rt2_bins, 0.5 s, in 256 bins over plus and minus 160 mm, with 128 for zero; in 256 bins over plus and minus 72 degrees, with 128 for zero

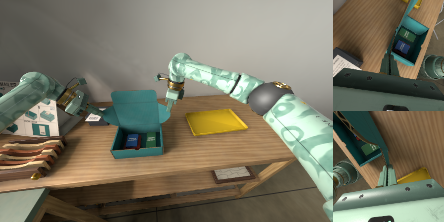R 591 -99 181, 5 17 -98, 94 -34 -1, 2. L 612 222 180, 13 -60 -79, -97 -22 1, 2. Base. Head -10 39. Camera 170 -14 517, 77 -13 -63, -17 -99 0

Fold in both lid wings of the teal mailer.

0 110 143 128 126 128 71 255 105 114 128 128 127 185 254 128 128 128 128 128
